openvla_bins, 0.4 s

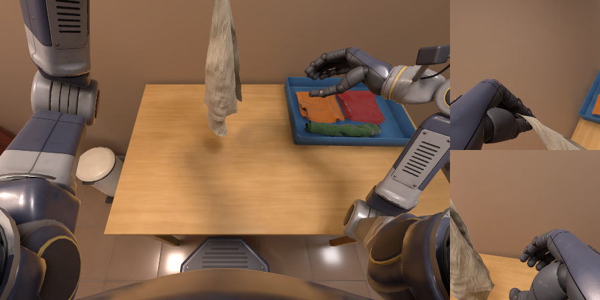R 202 -156 454, -76 19 63, 0 -96 29, 41, tips 15 19 124, 21 75 125, 4 75 125, -12 76 121, -27 78 109. L -12 -293 340, 26 15 95, -57 82 3, 0, tips 14 -48 124, 22 -53 126, 4 -49 125, -13 -47 121, -28 -49 110. Base. Head 0 60. Camera 1522, 0 -50 -87

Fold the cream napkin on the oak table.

120 144 150 120 123 169 102 128 129 128 128 127 128 128 127 128 128 127 128 128 127 128 131 120 133 140 95 149 0 128 128 128 128 128 128 128 128 128 128 128 128 128 128 128 128 128 128 128 128
